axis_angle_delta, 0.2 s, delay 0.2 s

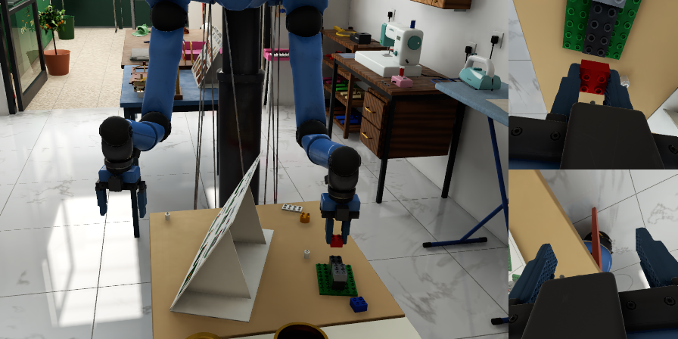R 591 -244 152, 0 0 -100, 0 -100 0, 94. L 577 322 97, -1 0 -100, 7 -100 0, 30. Base. Camera 1767 166 825, -91 -5 -41, -7 100 2

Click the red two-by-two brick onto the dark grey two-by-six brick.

right position: 0.0 0.0 0.0
left position: 3.9 0.3 -1.9; rotation: -0.04 -0.34 -0.94 2.2; gripper: 0.0
base: 0.0 0.0 0.0
